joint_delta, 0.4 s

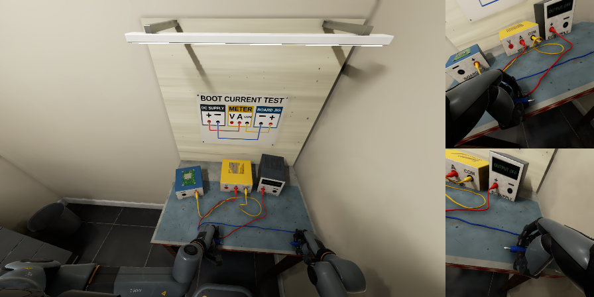R joints -40 19 -9 117 15 -35 26, 338 -296 7, 8 30 -95, 96 -29 -1, 0, tips 17 34 107, 25 56 109, 6 44 68, -13 40 60. L joints 12 50 -85 112 -29 -54 118, 326 48 8, 1 -32 -95, -100 -6 1, 0, tips 16 -34 108, 25 -55 109, 6 -44 69, -13 -40 61. Torso joints 784. Base. Camera 133 6 744, 73 5 -69, 7 -100 0

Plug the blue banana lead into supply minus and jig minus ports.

R483512509559502460513501t501504498i500496498m500500497r500501497 L508526504565527466473501t502495498i500506497m500500495r500499497 B500500500
